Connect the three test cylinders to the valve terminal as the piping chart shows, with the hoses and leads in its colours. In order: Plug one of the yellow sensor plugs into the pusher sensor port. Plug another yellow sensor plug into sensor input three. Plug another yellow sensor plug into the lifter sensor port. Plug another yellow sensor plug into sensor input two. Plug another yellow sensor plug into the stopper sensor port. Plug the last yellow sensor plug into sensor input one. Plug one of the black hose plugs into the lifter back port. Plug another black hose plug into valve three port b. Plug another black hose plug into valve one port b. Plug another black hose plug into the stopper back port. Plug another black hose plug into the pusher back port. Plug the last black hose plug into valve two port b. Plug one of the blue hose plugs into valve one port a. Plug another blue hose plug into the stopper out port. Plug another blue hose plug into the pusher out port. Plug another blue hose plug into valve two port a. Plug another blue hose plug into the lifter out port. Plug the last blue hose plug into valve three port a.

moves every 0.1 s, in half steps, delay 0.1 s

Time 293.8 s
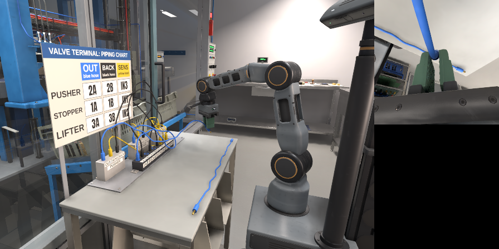C515 R529570521501600501457500590011e586507459

R495462491482510542500
R491460485482510542500
R484458480482512542500
R475454472485516541500
R464448461488520538500
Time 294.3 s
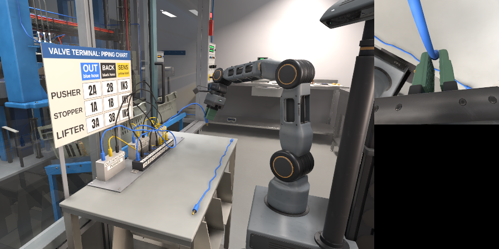C515 R526559517461591487467500594011e593505453

R449448446491524531500
R435452436495528522500
R429460431497528512500
R425470430498526504500
R423480429501524498500
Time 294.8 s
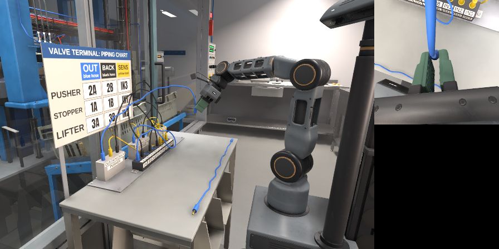C515 R510546501441580495491500600011e601506445

R423488429502524496500
R423498431500524494500
R420506432499524491500
R420522437499524491500
R423540444499524493500
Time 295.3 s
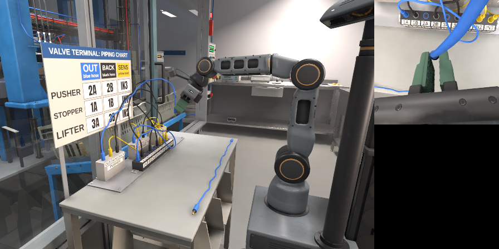C515 R488545482446584508515500599011e593505450

R437566465498522495500
R452588485499520497500
R468602498500514500500
R476604505500508500500
R473588513500504500500
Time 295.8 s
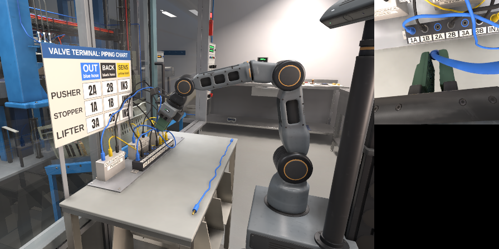C515 R475567475451586516532500595011e579507452

R465568516
R462542514500502500500
R464520513
R471508512
R479504509
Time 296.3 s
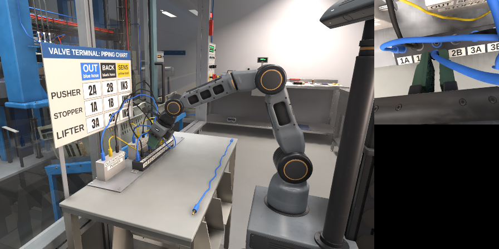C515 R465580479452586517534500594011e568511454

R490502504
hold
R500498500
hold
hold
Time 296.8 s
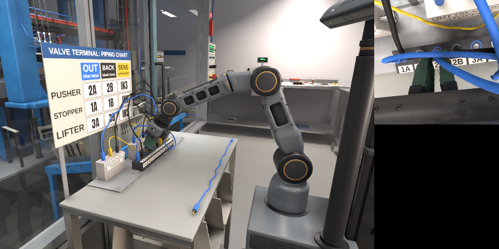C515 R463580479452586517534500594011e566511455

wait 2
R500506500
R500512500
R499516502
R500516500
R500510500
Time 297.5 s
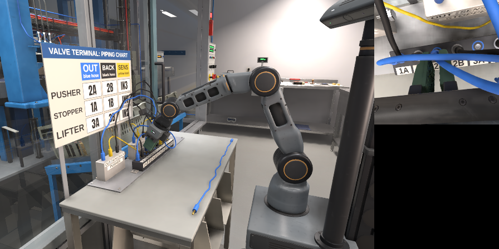C515 R463583480451586517534500594011e566512455

hold
hold
R500514500
R500522500
R501530498
R503530499
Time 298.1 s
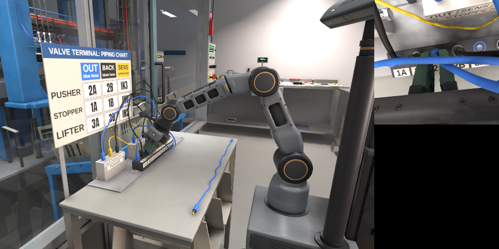C515 R463585480450585518534500594011e565512455

R500530500
hold
R500508500
R500498500
hold
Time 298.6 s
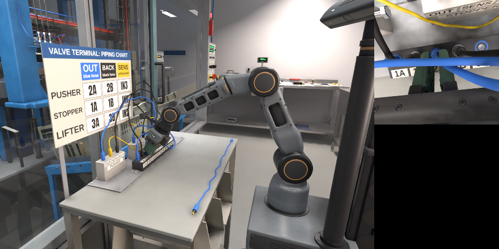C515 R463586479451586517534500594011e565512455

R500496500
hold
hold
R500498500500498500510
R500498500500498500508
hold
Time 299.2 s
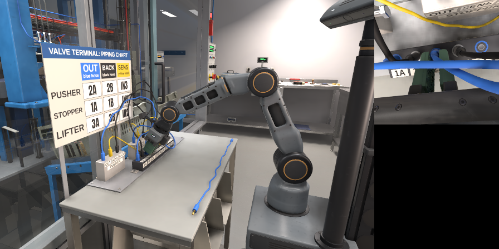C515 R463586480452586517533500594011e564512455

hold
hold
hold
R504492500
R510480496
R520462493500498496500
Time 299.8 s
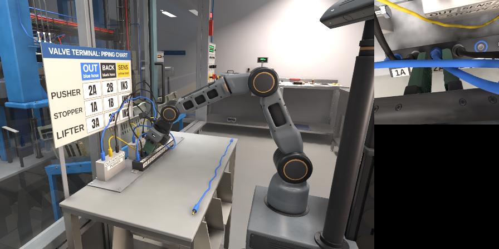C515 R464584479452586517533500594019e566511455

R532442492497496492500
R542424492496492488500
R551414493495486481500
R558410500493480475500
R566410508493476471500
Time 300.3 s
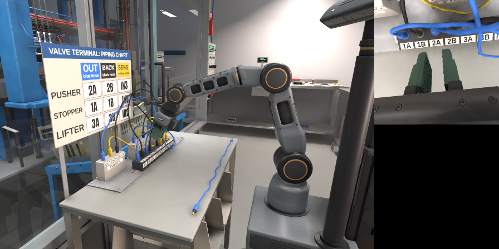C515 R475566477461592510525500597019e577508453

R571416517494472467500
R575426527495468465500
R579440539498468464500
R580454548500466463500
R578468556502464464500
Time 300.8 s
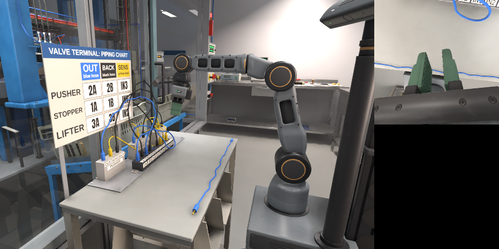C515 R495545484489599500497500600019e578508456

R581480562504464465500
R581492566508464464500
R579500570510464465500
R581508571512464466500
R581516571513464469500
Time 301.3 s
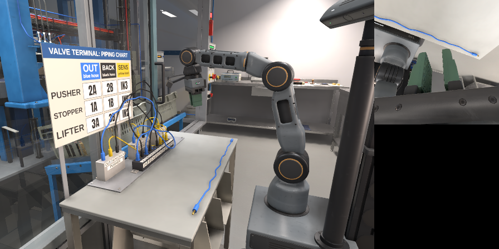C515 R516542502520598507463500593019e580507458

R579524570517464470500
R577532571519462471500
R576540568520462472500
R575550564522464472500
R571560558526464474500
